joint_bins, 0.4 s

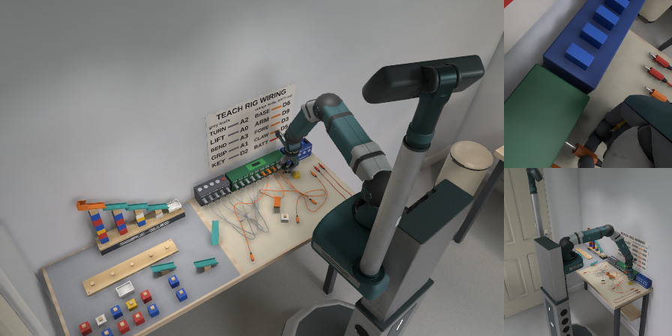R joints 17 75 76 27 90, 614 -139 28, 21 56 -80, -21 -77 -60, 0, tips 18 37 105, 19 57 107, 7 45 63. Torso joints 796. Base. Camera -348 838 1449, 53 -45 -71, -63 -77 1

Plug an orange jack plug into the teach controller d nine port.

128 131 120 134 128 0 128 128 128 128 128 128 128 128 128 128 128 128 128
